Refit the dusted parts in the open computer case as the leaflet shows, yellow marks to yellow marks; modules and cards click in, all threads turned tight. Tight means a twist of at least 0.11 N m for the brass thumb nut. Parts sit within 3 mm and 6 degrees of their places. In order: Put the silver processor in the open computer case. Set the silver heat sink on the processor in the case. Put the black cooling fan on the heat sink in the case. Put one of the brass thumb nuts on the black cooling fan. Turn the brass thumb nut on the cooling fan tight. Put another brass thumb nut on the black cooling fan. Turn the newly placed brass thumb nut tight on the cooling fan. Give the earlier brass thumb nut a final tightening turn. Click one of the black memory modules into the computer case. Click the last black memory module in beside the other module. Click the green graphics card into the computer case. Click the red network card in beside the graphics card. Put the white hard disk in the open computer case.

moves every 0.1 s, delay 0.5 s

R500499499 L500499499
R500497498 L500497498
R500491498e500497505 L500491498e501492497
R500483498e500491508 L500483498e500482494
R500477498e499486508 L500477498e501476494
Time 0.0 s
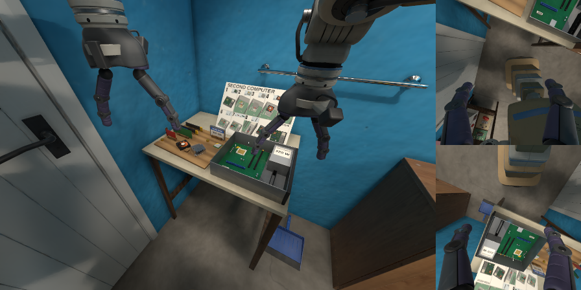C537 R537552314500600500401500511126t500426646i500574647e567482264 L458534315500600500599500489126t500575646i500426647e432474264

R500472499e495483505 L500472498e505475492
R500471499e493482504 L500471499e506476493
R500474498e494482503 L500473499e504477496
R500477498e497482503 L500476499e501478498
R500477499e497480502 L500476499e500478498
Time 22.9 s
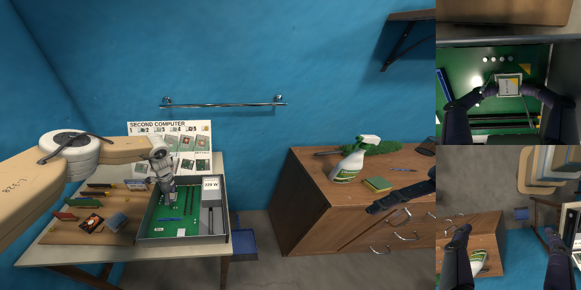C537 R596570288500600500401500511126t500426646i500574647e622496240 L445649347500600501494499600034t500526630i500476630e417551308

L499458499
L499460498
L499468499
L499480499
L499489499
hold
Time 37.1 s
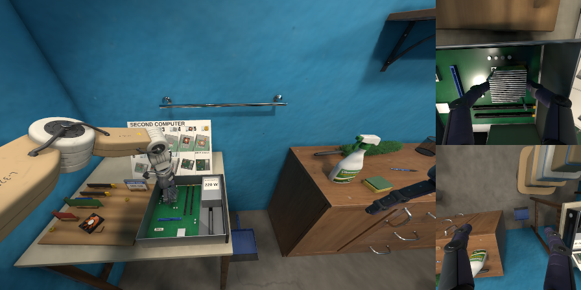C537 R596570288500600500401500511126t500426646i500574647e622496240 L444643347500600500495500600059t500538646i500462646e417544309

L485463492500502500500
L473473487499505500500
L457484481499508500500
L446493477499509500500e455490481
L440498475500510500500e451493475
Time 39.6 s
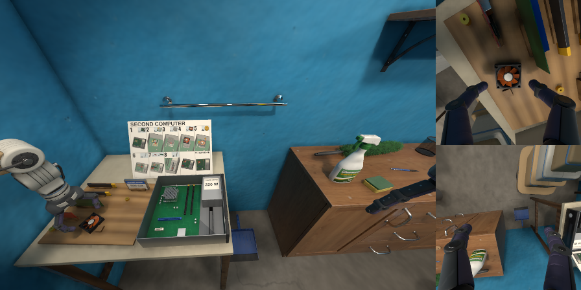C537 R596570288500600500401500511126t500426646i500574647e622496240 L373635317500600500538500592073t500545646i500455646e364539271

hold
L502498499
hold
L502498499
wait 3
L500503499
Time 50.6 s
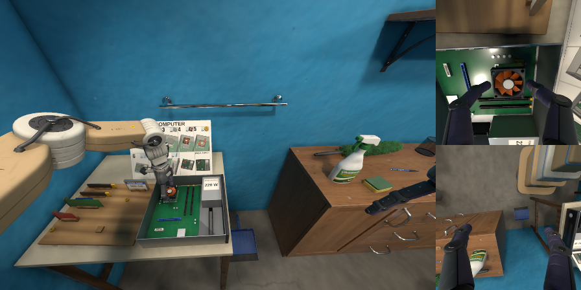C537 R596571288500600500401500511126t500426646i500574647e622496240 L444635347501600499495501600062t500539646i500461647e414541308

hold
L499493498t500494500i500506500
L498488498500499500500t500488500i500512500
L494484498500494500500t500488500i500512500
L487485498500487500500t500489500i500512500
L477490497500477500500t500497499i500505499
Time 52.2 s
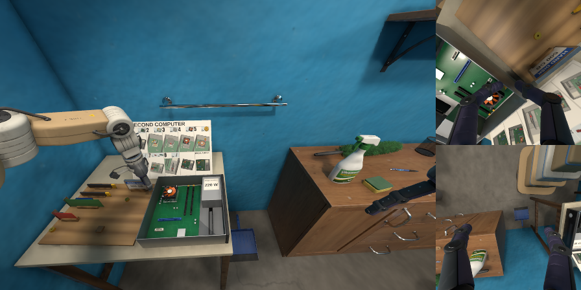C537 R596571288500600500401500511126t500426646i500574647e622496240 L420625345501600500422501562018t500519644i500484644e395535301

L487523498500486501500
L494522499500494501500
L499516499
L500508498
hold
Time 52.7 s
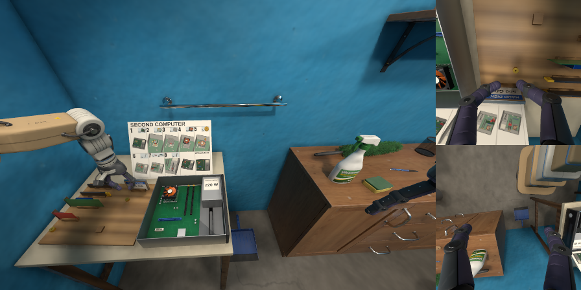C537 R596570288500600500401500511126t500426646i500574647e622496240 L399626343501600500401501488027t500522646i500479646e384536295

hold
L501498499
hold
hold
hold
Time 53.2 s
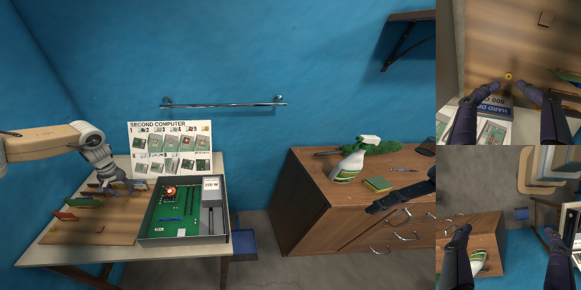C537 R596570288500600500401500511126t500426646i500574647e622496240 L395636343500600500403500475028t500523646i500478646e385541295

hold
hold
L501498499
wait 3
L500503498
L500509498
L500515499
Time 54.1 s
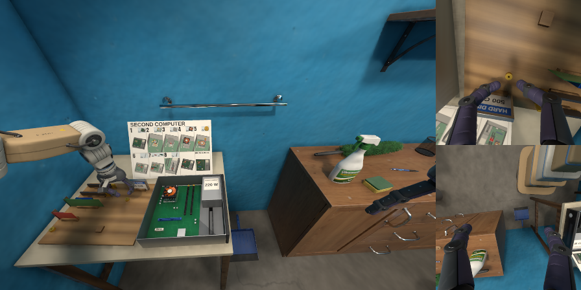C537 R596570288500600500401500511126t500426646i500574647e622496240 L395636343500600500403500475028t500523646i500478646e385541295

L500518499
L500517499
L500511499
L500504499
hold
hold
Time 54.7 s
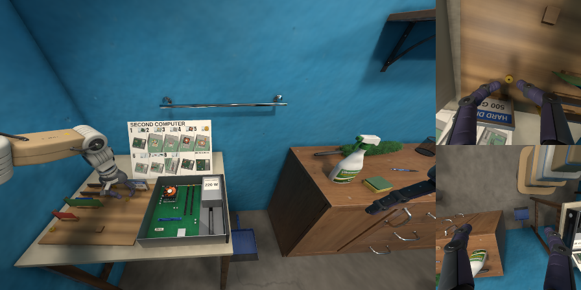C537 R596570288500600500401500511126t500426646i500574647e622496240 L395641343500600500403500475028t500523646i500478646e386544296

L500499498
hold
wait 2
L500499499t500495500i500504500
hold
L500499498t500495500i500504500
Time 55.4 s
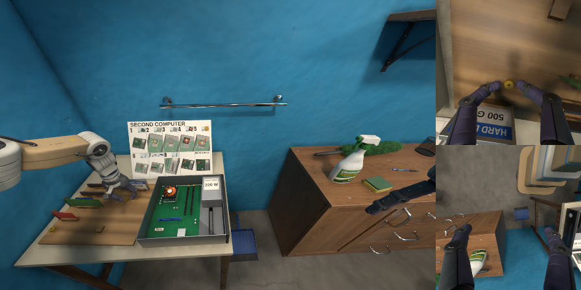C537 R596570288500600500401500511126t500426646i500574647e622496240 L395645343500600500403500475028t500523646i500478646e387547296

Lt500495500i500504500
Lt500495500i500504500
L500499499t500495500i500504500
Lt500499500i500501500
Lt500496498i500507498
L500498499t500492496i500513495
L500493499t500489495i500516493
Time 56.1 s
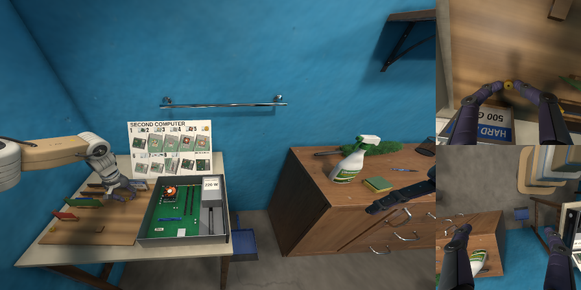C537 R596570288500600500401500511126t500426646i500574647e622496240 L395645343500600500403500475017t500516646i500483646e387547296

L500485499
L500472498t500489496i500516494
L501462499500499500500
L505458500500495500500
L511460501499490500500
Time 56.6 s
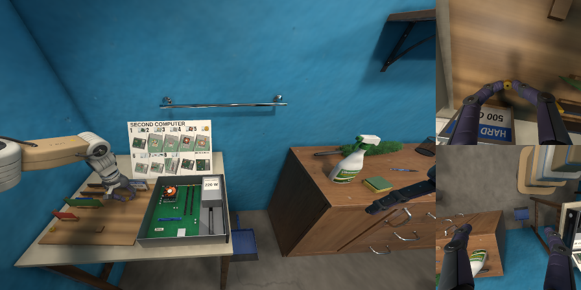C537 R596570288500600500401500511126t500426646i500574647e622496240 L395645343500600500403500475012t500513646i500485646e387547296

L521472502499481500500e510483508
L532483505500472500500e519486512
L543492507500461500500e526491517
L551497508499453500500e532498520
L556498510500448499500e540501520
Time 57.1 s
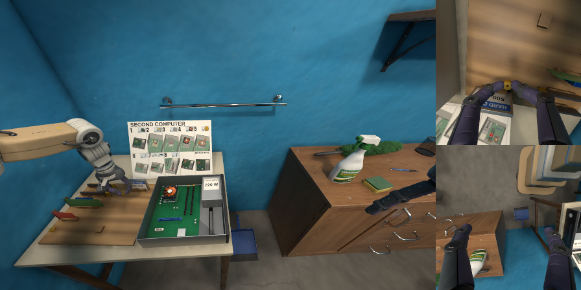C537 R596570288500600500401500511126t500426646i500574647e622496240 L395631343500600501404500473011t500512646i500485646e384540294

L555499509500448500500e541503519
L555497510500448499500e543502518
L554499508500448499500e546508514
L549499508500453500500e546510512
Re499500502 L540500506500461500500e541510508
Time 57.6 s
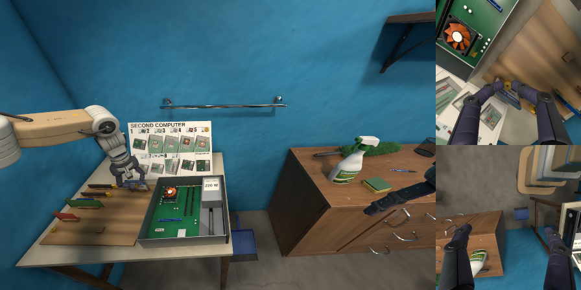C537 R596571288500600500401500511126t500426646i500574647e622496240 L413624347500600500433500426011t500512646i500485646e393535300

L528505504501472500500
L519510503501481500500
L509516500501491500500
L502513500501497499500
L498507499
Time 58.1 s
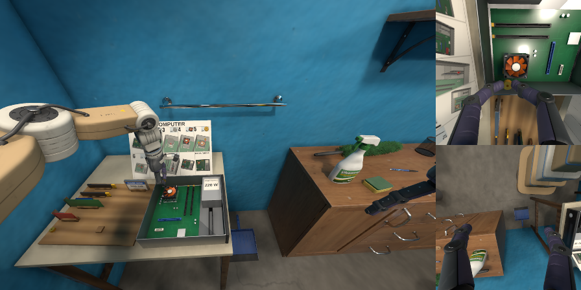C537 R596570288500600500401500511126t500426646i500574647e622496240 L441623352500600499518499402011t500512646i500485646e415536308

hold
hold
hold
hold
hold
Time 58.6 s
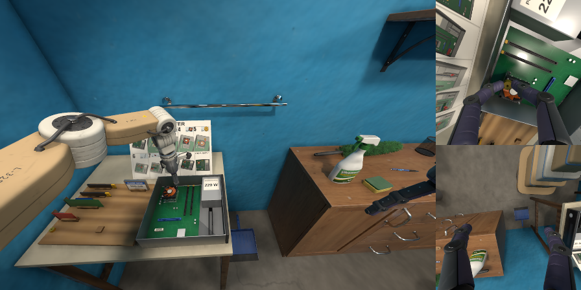C537 R596571287500600500401500511126t500426646i500574647e622496240 L450629354500600500546500411011t500512646i500485646e425542309

hold
hold
hold
hold
L498499497
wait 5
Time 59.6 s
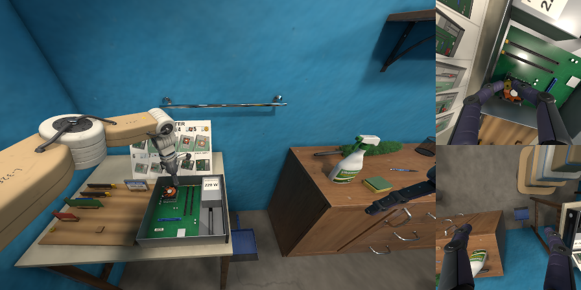C537 R596571287500600500401500511126t500426646i500574647e622496240 L450630354500600500546500411011t500512646i500485646e424543309

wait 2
L500500498
L500501498
L501502498
L500502498t500490496i500517493
L499502498
L499503498500499500500
L499504498
hold
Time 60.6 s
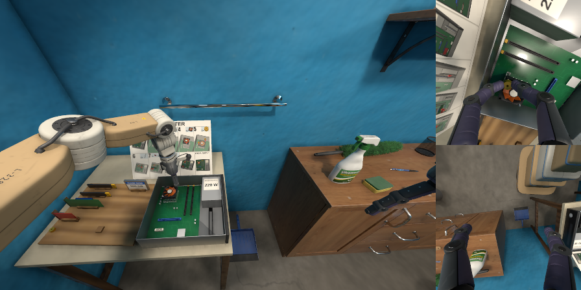C537 R596571287500600500401500511126t500426646i500574647e622496240 L450631354500600500546500411011t500512646i500485646e424543309

L499500498
hold
hold
L499499498500512500500
L499499498500525500500
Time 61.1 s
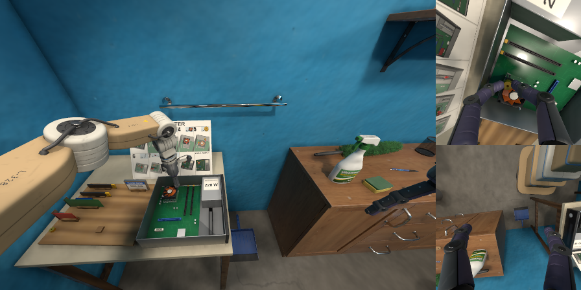C537 R596571287500600500401500511126t500426646i500574647e622496240 L450633353500600500547500412011t500512646i500485646e425544309

L500499498500540500500t500491496i500515493
L500499498500551500500
L500499498500557500500e505489499
L499499498500558500500
L499498498500559500500
L499498498500559500500e503498499
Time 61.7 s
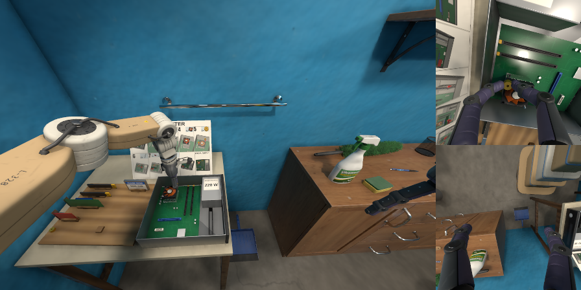C537 R596571288500600500401500511126t500426646i500574647e622496240 L450633353500600500525500403011t500513646i500486646e425544310

L500499498500557500500
L499499498500557500500e503501500
L499498498500557500500i500513495e502502500
L499499498500557500500
L499499498500558500500e503501501
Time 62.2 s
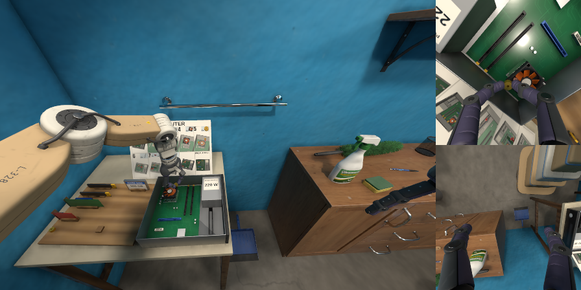C537 R596570288500600500401500511126t500426646i500574647e622496240 L450633353500600500430500429011t500513646i500486646e426539310

L499498498500559500500e502503499
L499499498500558500500
L499499499500558500500e504502500
L499498498500558500500e503503500
L499499498500558500500e502505500
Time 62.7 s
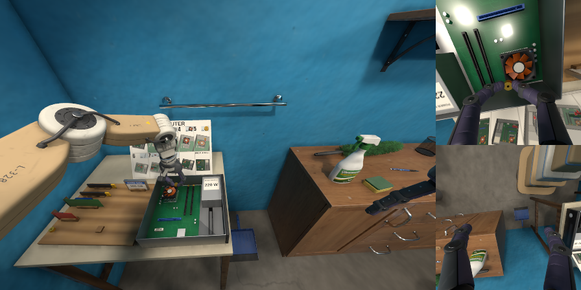C537 R596570287500600500401500511126t500426646i500574647e622496240 L450633353500600500403500523011t500513646i500486646e426538309

L499499499500558500500e504503501
L499499499500557500500e504504500
L499498498500559500500e503503500
L499499498500559500500
L499499499500558500500e505501500
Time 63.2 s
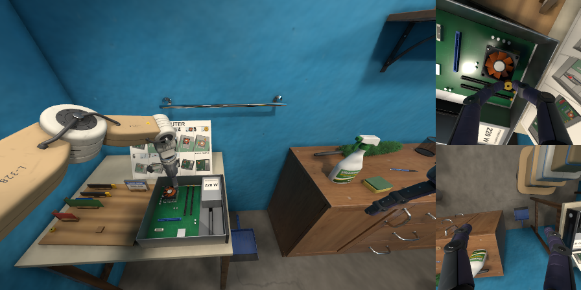C537 R596571287500600500401500511126t500426646i500574647e622497240 L449634354500600500471500596011t500514646i500487646e426539309

L500498499500557500500e505504500
L499498498500559500500
L499498498500559500500e503503500
L499499499500558500500
L500499499500557500500
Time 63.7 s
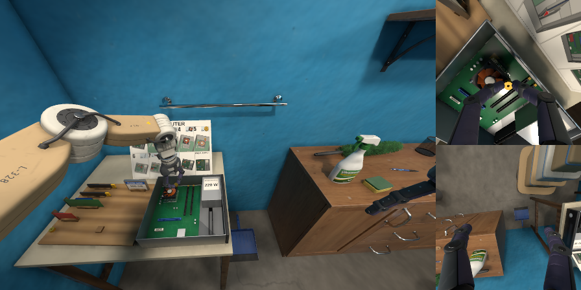C537 R596571287500600500401500511126t500426646i500574647e622496240 L450633354500600500567500574011t500514646i500486646e426538309

L500498498500558500500
L500498498500557500500
L499498498500546499500
L499498498500534499500
L499499498500518500500
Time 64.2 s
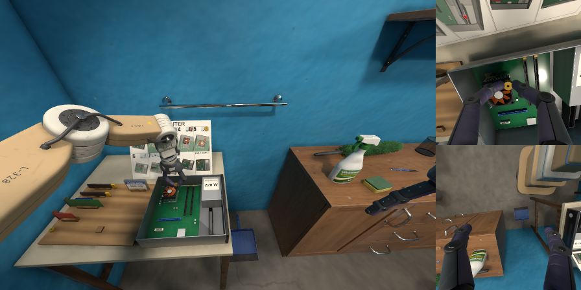C537 R596571287500600500401500511126t500426646i500574647e622496240 L450633354500600500598500479011t500513646i500486646e427538309

L499499499500507500500
L499498499
hold
hold
hold
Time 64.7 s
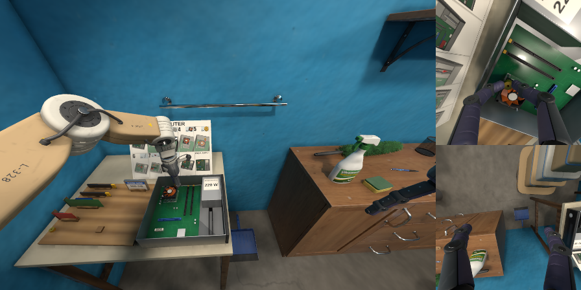C537 R596571287500600500401500511126t500426646i500574647e622496240 L450633354500600500552500415011t500513646i500486646e428533309

hold
L500498499
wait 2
L499498499501502500500t500492497i500510496
L499498499500504500500t500497499i500504499
L499498499500501500500t500501500i500499500
L500498499500496500500t500503500i500497500
L499499499501486500500t500504500i500496500
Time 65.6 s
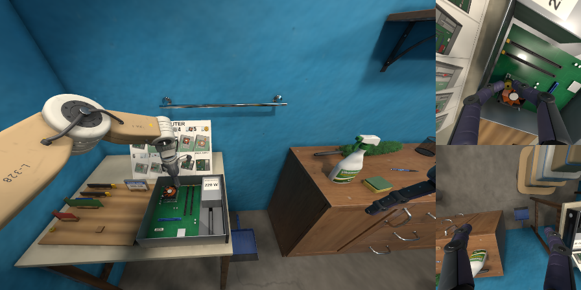C537 R596571288500600500401500511126t500426646i500574647e622496240 L450633354500600500550500414011t500513646i500486646e429533309

L499499499500475500500
L498499499500460500500t500503500i500499500
L499499499500449500500
L499499498500443500500i500499500
L499499497500442500500
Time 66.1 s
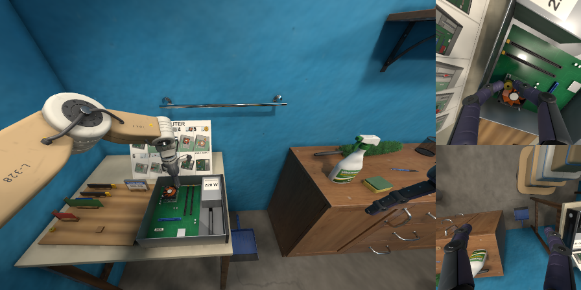C537 R596571288500600500401500511126t500426646i500574647e622496240 L450633354500600500552500414016t500516646i500484646e429533309

L498499498501441500500
L499499498500442500500
L499499498500442500500
L499499498500441500500
L498499498500442500500
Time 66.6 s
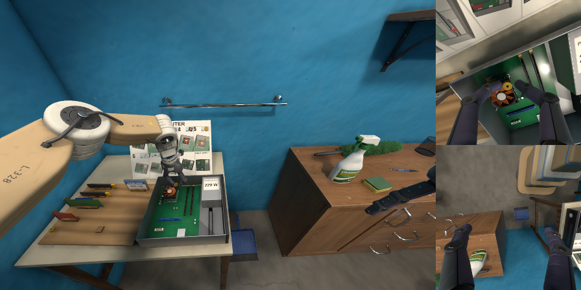C537 R596571287500600500401500511126t500426646i500574647e622496240 L450633354500600500598500479021t500519646i500481646e428537309

L499499498500442500500
L499499498500442500500e504505500
L499499498500441500500
L499499498500441500500e504501500
L499499497500442500500
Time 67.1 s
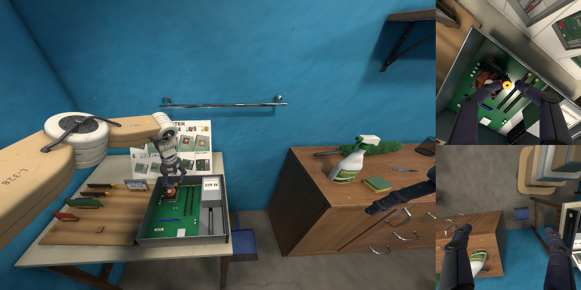C537 R596571287500600500401500511126t500426646i500574647e622496240 L450633354500600500566500575022t500519646i500481646e426542310

L499498498500441500500e503499499
L499499498500442500500e504498500
L499498498500441500500
L499499498500442500500e504501500
L499499498500441500500
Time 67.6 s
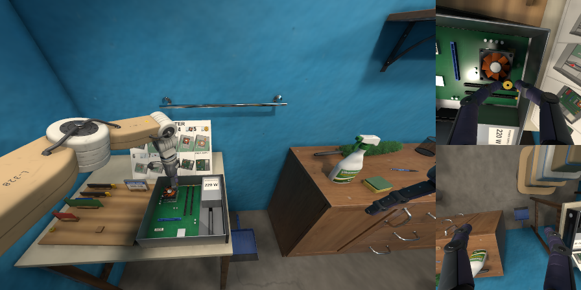C537 R596571287500600500401500511126t500426646i500574647e622496240 L450633354500600500469500595022t500519646i500481646e426545309

L499498498500441500500e504500500
L499499497500442500500e503499500
L499498498501442500500
L499499498501441500500e501502499
L498499498500442499500e502501501
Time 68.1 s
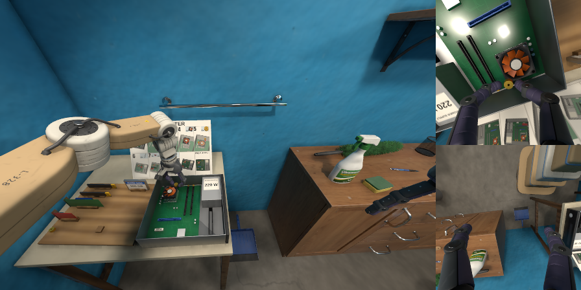C537 R596570288500600500401500511126t500426646i500574647e622496240 L450633354500600500402500521022t500519646i500481646e426544309

L499498499500442499500e504499501
L499499498500442500500
L499499498500442500500e504503500
L499499498500443500500
L499498499501452500500
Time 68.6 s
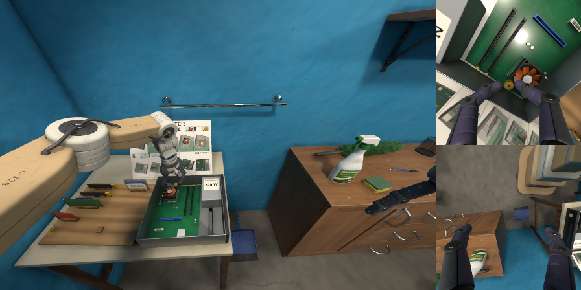C537 R596571288500600500401500511126t500426646i500574647e622496240 L450633354499600500433500425022t500519646i500481646e426545309

L499499498500467500500
L499499497500481500500
hold
hold
hold
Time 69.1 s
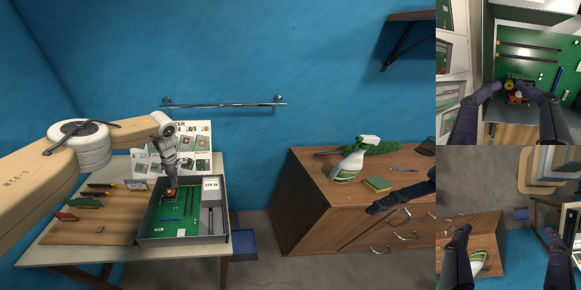C537 R596570287500600500401500511126t500426646i500574647e622496240 L450633354500600500529500404022t500519646i500481646e426545309

hold
hold
L498499498
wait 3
L499498497500498500500t500494500i500504500
L499498497500496500500
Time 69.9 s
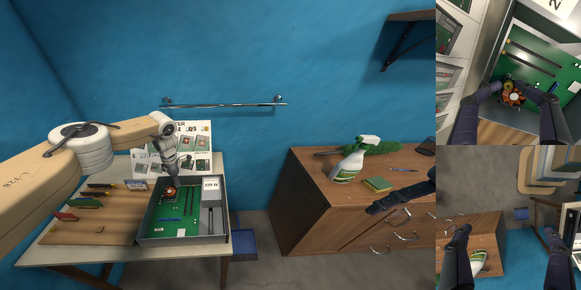C537 R596570287500600500401500511126t500426646i500574647e622496240 L450633354500600500550500414022t500519646i500481646e426547309

Lt500494500i500504500
Lt500494500i500505500
L499499499500502500500t500499499i500501500
L499499499500506500500t500495498i500506498
L499499499501515500500t500492496i500511495
L499499498501527499500t500489495i500514494
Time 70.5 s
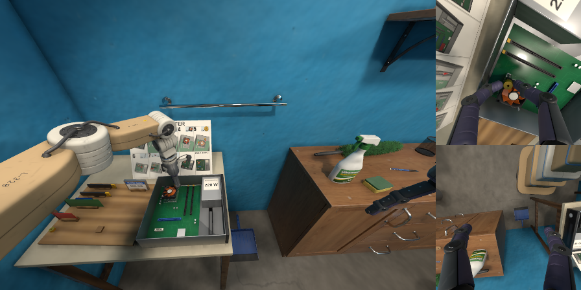C537 R596570287500600500401500511126t500426646i500574647e622496240 L450633354500600500553500415016t500515646i500483646e426547309

L499499498500542499500i500513495
L499498498500554500500t500489496e503491501
L499498499500560500500
L499498499500561500500
L499498499500562500500
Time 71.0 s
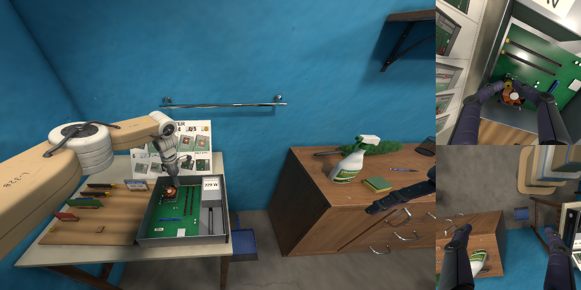C537 R596570288500600500401500511126t500426646i500574647e622496240 L450633354499600500545500410012t500514646i500486646e426547309

L499499498500562500500e505488501
L499498499500562500500
L500498498500563500500e504496500
L500499499500562500500
L500499499500562499500e502502500
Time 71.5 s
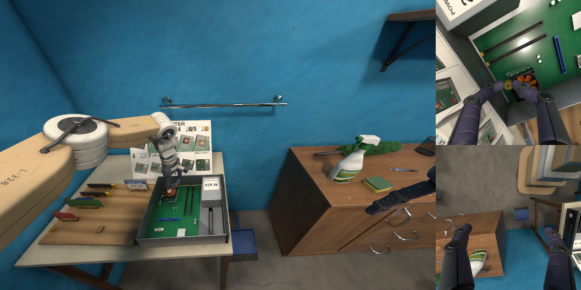C537 R596570288500600500401500511126t500426646i500574647e622496240 L450633354500600500455500411011t500513646i500486646e425543310

L500498498500562499500e501502500
L500498498500562500500e503502501
L500499498500563500500e504503500
L500499498500562500500e504502500
L500498497500561500500e502503499
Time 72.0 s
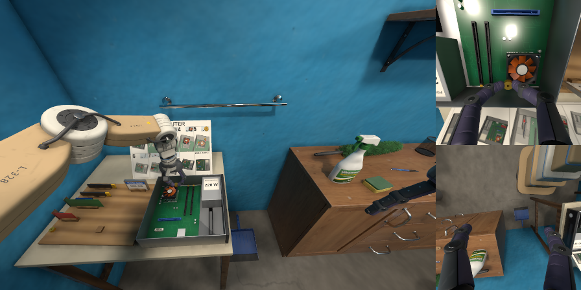C537 R596571288500600500401500511126t500426646i500574647e622496240 L450633354500600500400500500011t500513646i500486646e426538310

L500498497500562500500
L500499497500562500500e503501500
L500498497500561500500e503501499
L499499497500562500500e502503501
L499499497500561500500e501505500
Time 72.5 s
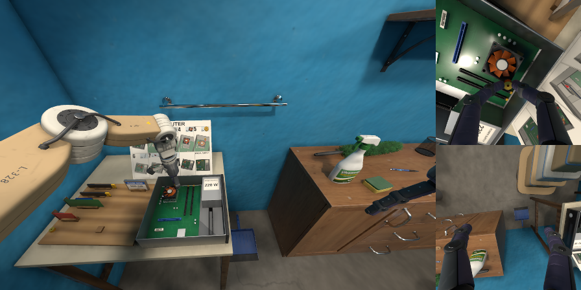C537 R596571287500600500401500511126t500426646i500574647e622496240 L449633354500600500455500590011t500513646i500486646e426539309

L499498497500563500500
L499498497500562500500e503500500
L499498497500562500500e503501500
L499499498500562500500e503503501
L499499498500562500500
